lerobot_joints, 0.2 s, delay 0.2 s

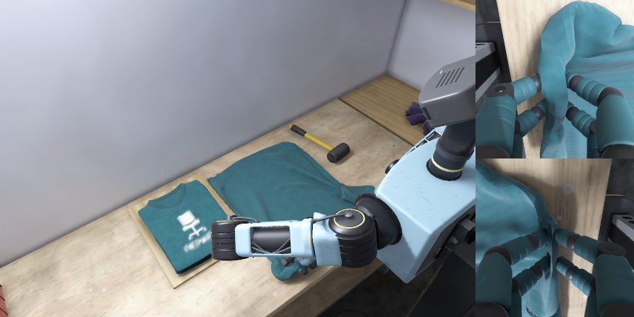R joints 66 64 -125 127 -146 57 86, 267 -237 926, 9 -1 -100, -100 0 -9, 0, tips 18 -10 129, 19 6 128, -19 7 128, -19 -9 129. L joints 70 45 -128 125 -143 61 101, 267 160 926, 9 0 -100, 100 1 9, 0, tips 19 9 129, 19 -6 129, -19 -8 130, -19 8 130. Torso joints 915. Base. Camera -153 632 2049, 61 -37 -71, -56 -83 -5
{"right_j1.pos": 66.1, "right_j2.pos": 63.9, "right_j3.pos": -124.7, "right_j4.pos": 126.8, "right_j5.pos": -146.0, "right_j6.pos": 56.8, "right_j7.pos": 86.0, "right_grip.pos": 0, "right_thumb_x.pos": 17.9, "right_thumb_y.pos": -10.0, "right_thumb_z.pos": 129.2, "right_index_x.pos": 18.6, "right_index_y.pos": 6.0, "right_index_z.pos": 127.8, "right_middle_x.pos": -18.6, "right_middle_y.pos": 7.0, "right_middle_z.pos": 128.3, "right_ring_x.pos": -18.6, "right_ring_y.pos": -9.1, "right_ring_z.pos": 129.4, "left_j1.pos": 70.3, "left_j2.pos": 45.0, "left_j3.pos": -128.5, "left_j4.pos": 124.7, "left_j5.pos": -143.2, "left_j6.pos": 60.8, "left_j7.pos": 101.5, "left_grip.pos": 0, "left_thumb_x.pos": 18.8, "left_thumb_y.pos": 8.9, "left_thumb_z.pos": 129.3, "left_index_x.pos": 18.6, "left_index_y.pos": -5.9, "left_index_z.pos": 128.8, "left_middle_x.pos": -18.6, "left_middle_y.pos": -7.8, "left_middle_z.pos": 129.9, "left_ring_x.pos": -18.6, "left_ring_y.pos": 8.2, "left_ring_z.pos": 129.6, "t1.pos": 914.8, "forward.pos": 0.0, "left.pos": 0.0, "turn_left.pos": 0.0}

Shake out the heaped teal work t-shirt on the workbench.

{"right_j1.pos": 65.9, "right_j2.pos": 63.3, "right_j3.pos": -124.6, "right_j4.pos": 126.0, "right_j5.pos": -145.2, "right_j6.pos": 56.5, "right_j7.pos": 85.6, "right_grip.pos": 0, "right_thumb_x.pos": 19.0, "right_thumb_y.pos": 9.6, "right_thumb_z.pos": 119.1, "right_index_x.pos": 18.6, "right_index_y.pos": -20.3, "right_index_z.pos": 110.5, "right_middle_x.pos": -18.6, "right_middle_y.pos": -20.3, "right_middle_z.pos": 110.1, "right_ring_x.pos": -18.6, "right_ring_y.pos": 20.4, "right_ring_z.pos": 109.8, "left_j1.pos": 70.0, "left_j2.pos": 44.6, "left_j3.pos": -128.4, "left_j4.pos": 124.0, "left_j5.pos": -142.8, "left_j6.pos": 60.5, "left_j7.pos": 101.2, "left_grip.pos": 0, "left_thumb_x.pos": 18.6, "left_thumb_y.pos": -11.1, "left_thumb_z.pos": 118.0, "left_index_x.pos": 18.6, "left_index_y.pos": 22.9, "left_index_z.pos": 109.3, "left_middle_x.pos": -18.6, "left_middle_y.pos": 22.1, "left_middle_z.pos": 109.6, "left_ring_x.pos": -18.6, "left_ring_y.pos": -22.4, "left_ring_z.pos": 109.1, "t1.pos": 914.8, "forward.pos": 0.1, "left.pos": 0.0, "turn_left.pos": 0.0}
